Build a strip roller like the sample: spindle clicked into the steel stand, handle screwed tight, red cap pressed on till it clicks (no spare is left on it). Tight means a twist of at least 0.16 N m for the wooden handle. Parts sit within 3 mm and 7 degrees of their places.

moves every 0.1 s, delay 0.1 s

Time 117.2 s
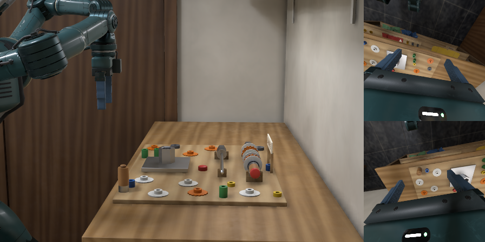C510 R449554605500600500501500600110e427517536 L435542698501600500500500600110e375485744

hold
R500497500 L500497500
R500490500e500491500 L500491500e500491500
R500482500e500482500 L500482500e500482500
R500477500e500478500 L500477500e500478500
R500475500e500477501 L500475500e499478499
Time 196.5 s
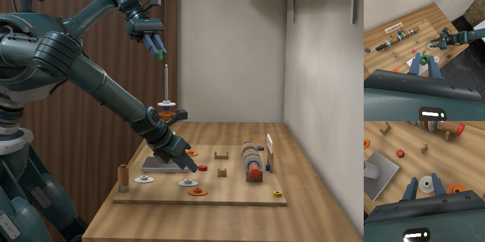C510 R506599612553571547566500425037e433517544 L484522662546571447425500434021e440473763

hold
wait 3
R500509500 L505500494
R501517499 L511501487
R501519499 L514503484
R501516500500500500463 L513505485e510497484
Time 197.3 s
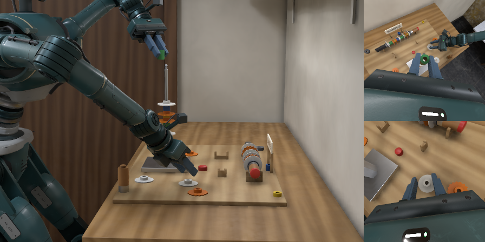C510 R506602612553571546566500425037e433520544 L486522659546571447425500434021e442472760

R500509501 L507508491e506498489
R500503500 L502511497e503500496
L499514500
L499519501
L500531501
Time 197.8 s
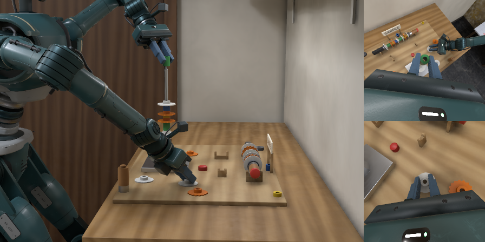C510 R506607612553571546566500425020e434524545 L490528655546571447425500434021e446473754

L499542500
L499545500e517519495
L499541500499501500516e516521496
L499528500
L499516500
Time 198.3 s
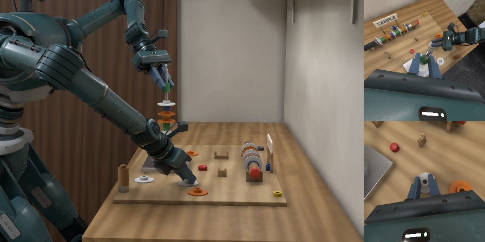C510 R506607612553571546566500425020e434523545 L490550655546571447424499435030e454483753

L500506500
hold
hold
hold
R500492500 L495498506
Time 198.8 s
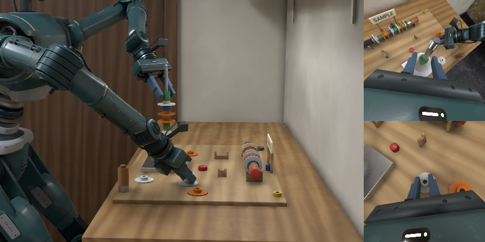C510 R506607612553571546566500425020e434523545 L490553655546571446424499435037e455484753

R500483501 L490498513500499500500
R497470505 L490501521500496500500
R494460509e494475495 L493506526500491500500e491506518
R490456514e493475495 L499512528500487500500e494510515
R488456519e494478497 L505516527501484500500e499514511
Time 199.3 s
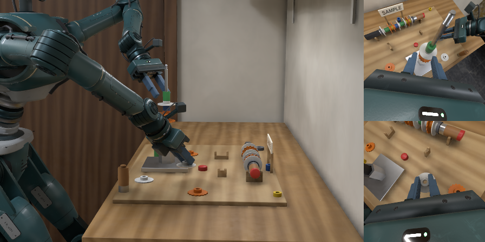C510 R504592615554571546566500425020e432515543 L486554665551571451431499428037e451486760

R487457521e495480498 L507520525501483500500e504517505
R487457520e495480500 L507522521500483499500e508518500
R488455520e496479501 L505525517500483499500e511519496
R488457520e498478503 L504527514500483500500e513521491
R488457521e499478505 L503529513500483500500e515521488
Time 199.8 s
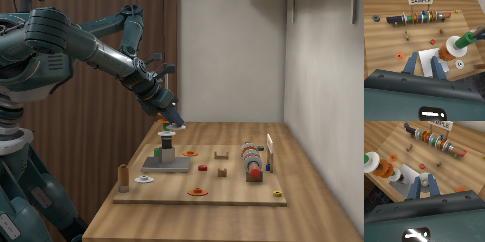C510 R496565627553571546566500425020e428501542 L489568678565571472461500408037e455498761

R487456520e499477506 L503529513500483500500e514522486
R487456520e499476507 L503530513500483500500e513523485
R487457521e499476509 L503529512501483500500
R487457522e500476511 L502530512501483500500
R486458522e500476512 L502529513500483499500
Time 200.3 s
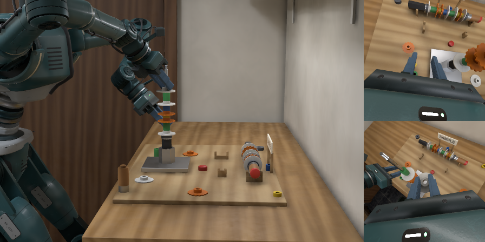C510 R490543638553571546566500425020e428491545 L491583685570571493490500400037e461508755

R485462524e501476514 L502528513500483499500
R484466526e502476517 L501527511500484500500
R488476521 L501520508500489500500
R492485513 L500513506500493500500
R496492506 L500506503
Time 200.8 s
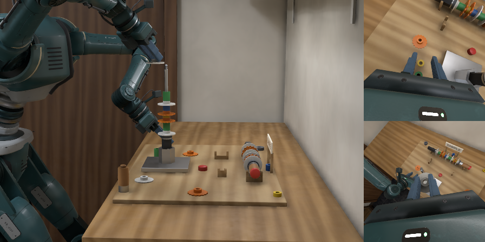C510 R482525650553571546566500425020e428478553 L492597691569571512517500401037e465520748

hold
hold
hold
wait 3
R506501505 L500504500
R512501510 L499510500
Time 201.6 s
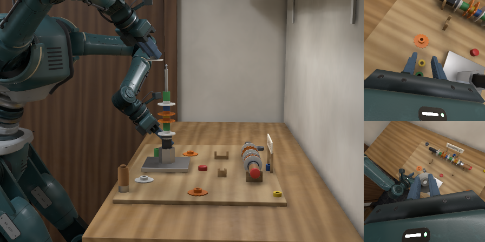C510 R482524651553571547566500425020e428477554 L492598691569571513519500402037e465522748

R518502515 L499515500
R519502517 L500517500
R513506513 L499515501
R505509505 L500510501500500500463
R501511501 L500505500
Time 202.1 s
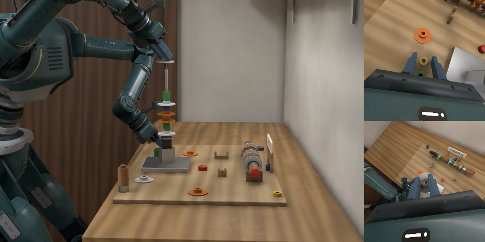C510 R490527658553571547566500425020e436477562 L492606692569571513519500402036e465528746

R500513500
R500521500e505504502
R500530500e507508502
R500535500e511515502
R500535500500500500517e512517501
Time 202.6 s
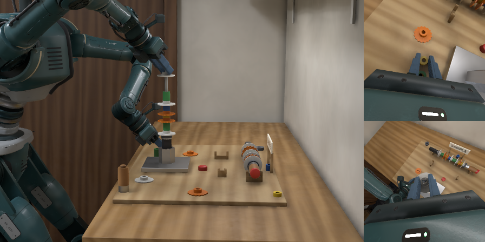C510 R490538658553571547566500425020e439480563 L492607692569571513519500402021e465528746

R499526500e508511500
R499515500
hold
R500501500
R500500500
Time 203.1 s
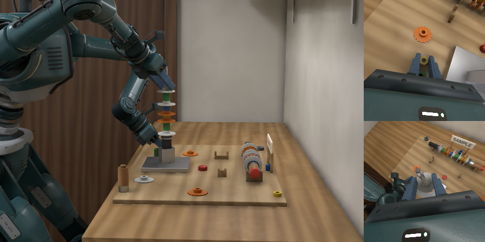C510 R490548658553571547566500425037e443485564 L492607692569571513519500402021e465528746

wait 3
R494499494 L500493500e501494498
R490498488 L500483499e501488501
R495495478500502500500 L499470495500503500500e500480506
R506492469500504499500 L499461492500508500500e498473510
R519490464501506499500 L499457488500512500500
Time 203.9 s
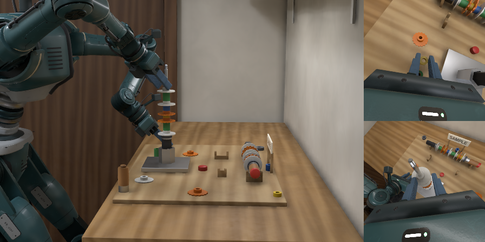C510 R488546651555570545564500423037e439485558 L491597690569571511515500401021e465523747

R529489462501507499500 L498457484500515500500e495466510
R535489461500507499500 L498458483500517500500
R535489462500508499500 L498458483500517500500
R534491463500508498500 L498458483500517500500e488468513
R534495463500508498500 L497457482500518501500
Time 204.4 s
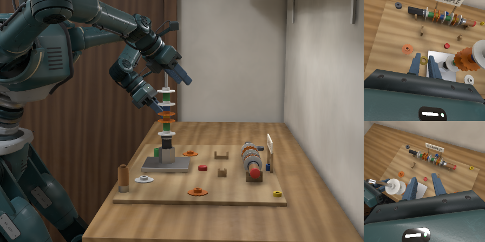C510 R506540628563568538552499415037e429488547 L490570680569571487481500402021e460501755

R533500466501508499500e498504497 L497457482500518501500
R532506468501508499500e502504500 L497457483500517500500
R531511471500507498500 L496458483500517500500
R530516473500507498500 L496458482500517500500
R530521475500508499500 L497458482500517500500e484479507
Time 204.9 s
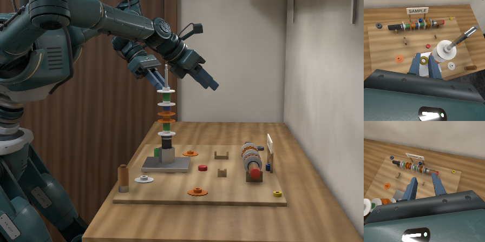C510 R522543612568567530541499409037e429491547 L488549671562571467453500412021e453489760

R529526477500508499500 L497458483500517501500e485480506
R528531480501508498500 L496459484500517501500e488486505
R528536482501508498500 L496461485500516500500e491490503
R527539483500508498500 L497472488500512500500
R527540483500508498500 L498482492500508500500
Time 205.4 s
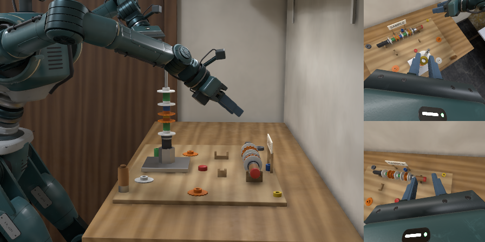C510 R539560600574565520527499404037e437499550 L485526662549571449428500431021e446480763

R527540484501507499500 L499492496
R527541484501507499500e518526517
R527541484500508498500e517528519
R526540484500508498500
R526539484501508498500
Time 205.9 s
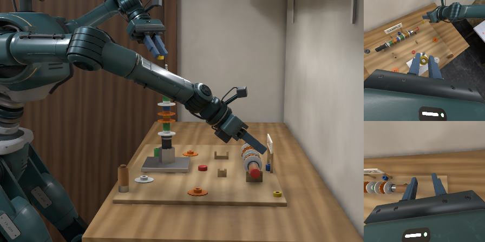C510 R553583591577563509513499401037e448514559 L485523661546571447425500434021e445479763

R525537485501507499500
R519527489500505499500
R513517493500504499500
R507508497
hold
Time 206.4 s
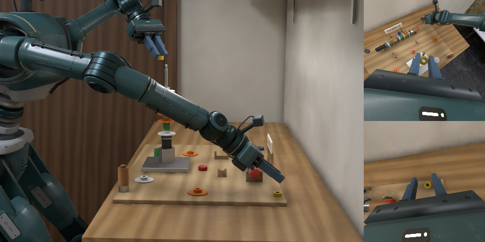C510 R563598584579562502502500400037e454529572 L485523661546571447425500434021e445479763

hold
R500500500
L501500499
L505500495
L510500489
L512503487
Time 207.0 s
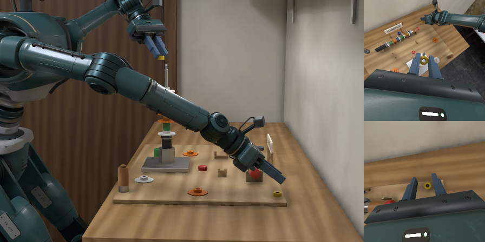C510 R564598584579562502502500400037e455529574 L486523659546571447425500434021e447479760

L510506489
L505509495
L501511499
L499516500
L499522500e503506500
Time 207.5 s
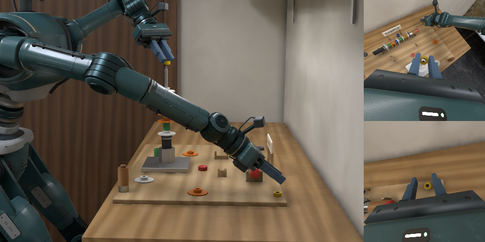C510 R564598584579562502502500400037e455529574 L490527656546571447425500434021e451481757

L499530500e506510499
L499534500500501500516e508513500
L499526500
L500515500
L500506500
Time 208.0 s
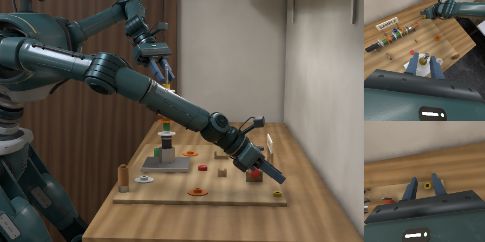C510 R564598584579562502502500400037e455530573 L490542656546571447424500435034e454486757

hold
hold
hold
L494499507
L490499516
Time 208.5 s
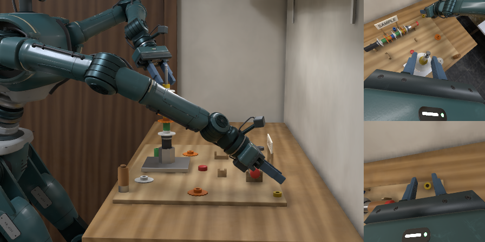C510 R564598584579562502502500400037e455530573 L489543656546571447424500435037e454487756

L493505527
L500515537e480513534
L508524541e479519534
L514528540e481523530
L517534535e485523524
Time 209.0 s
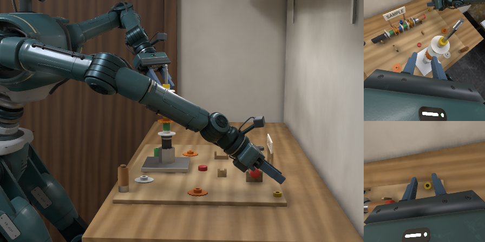C510 R564598584579562502502500400037e455530573 L489551674546571447424500435037e445493771

L518538530e491520514
L518542524500500501500
L518544519
L519547517e505530501
L519548516e506529499
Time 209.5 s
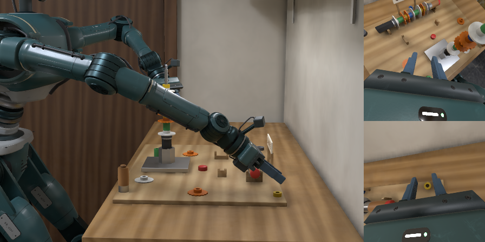C510 R564598584579562502502500400037e455529573 L501576689545571447424500435037e442509779

L518548516e508523495
L518545514e509518494
L514534511e508513493
L508521507e504508496
L504510504e502505498
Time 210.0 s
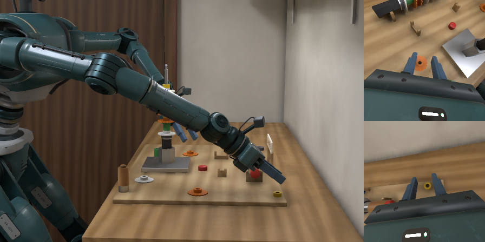C510 R564598584579562502502500400037e455530573 L509596696546571447425500434037e446517776

Le501501499
L500500500
L500500500
hold
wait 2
L500508500
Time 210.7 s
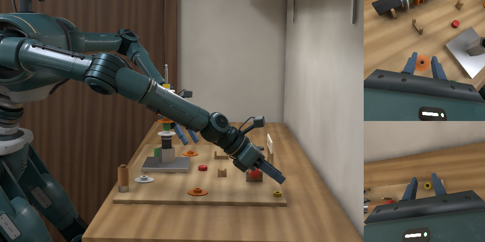C510 R564598584579562502502500400037e455530573 L510598697546571447425500434037e447518775

L500516501
L500517500
L500514500499500500463
L499509500
L500504500
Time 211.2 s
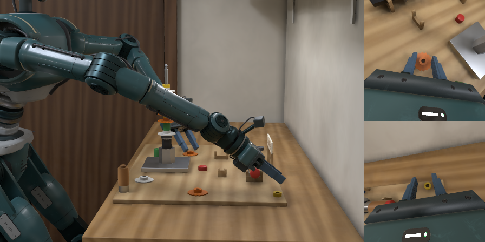C510 R564598584579562502502500400037e455530573 L510604697546571447425499434036e447523774

hold
hold
hold
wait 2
L500493500
L499483500
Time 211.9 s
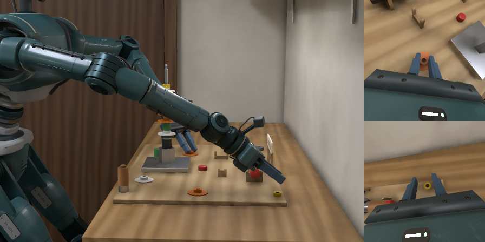C510 R564598584579562502502500400037e455530573 L510605697546571447425499434021e447524774

L497471497e498479504
L494462492e496476504
L490457486501500500500e495479504
L487456482e495481504
L485458482e495484503
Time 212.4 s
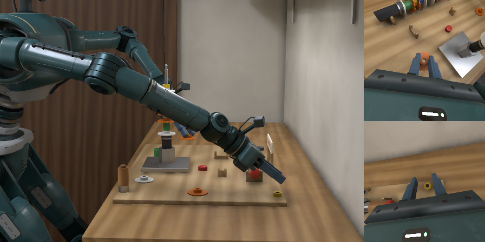C510 R564598584579562502502500400037e455530573 L507588693546571447425500434021e445514777

L485457481e496483502
L485458481e499482498
L485457480e500480497
L485458481500500500500e501480494
L486458481e501479493
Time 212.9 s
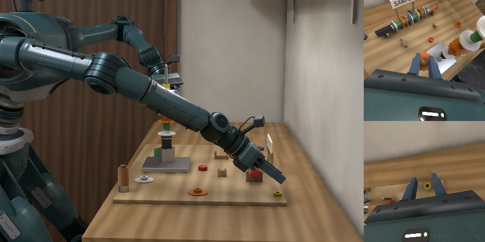C510 R564598584579562502502500400037e455530573 L497562681546571447425500434021e443502776

L486457481e501478492
L485457481500500500500e501477491
L485458481e501476489
L485458481e500475488
L486459482e499476487
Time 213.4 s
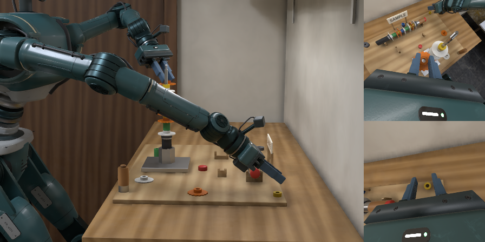C510 R564598584579562502502500400037e455529573 L489540672546571447425500434021e444491772

L487461483
L490471487
L494482491
L498491496
hold
